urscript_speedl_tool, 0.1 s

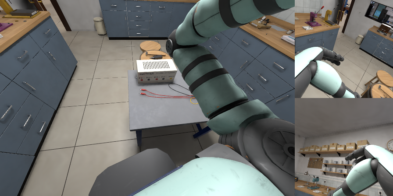R 260 -76 285, 21 33 92, 65 -75 12, 61, tips 13 -11 103, 13 89 104, 5 36 62. L -199 -14 316, 50 49 72, 85 -12 -51, 81, tips 13 10 103, 18 -89 104, 3 -89 105. Base. Head -23 47. Camera 587, 4 81 58, 100 -6 0

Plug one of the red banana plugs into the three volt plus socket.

speedl(in_tool([0.134, -0.209, 0.261, 0.14, -0.12, -0.74]), a=5) # right
rq_move(63) # right
set_thumb([0.000, 0.000, 0.000]) # right
set_index([0.000, 0.000, 0.000]) # right
set_middle([0.000, 0.000, 0.000]) # right
speedl(in_tool([0.001, 0.002, 0.002, 0.00, 0.00, 0.00]), a=5) # left
rq_move(0) # left
set_thumb([0.000, 0.000, 0.000]) # left
set_index([0.000, 0.000, 0.000]) # left
set_middle([0.000, 0.000, 0.000]) # left
set_base([0.000, 0.000, 0.00])
set_head([0.00, 0.00])
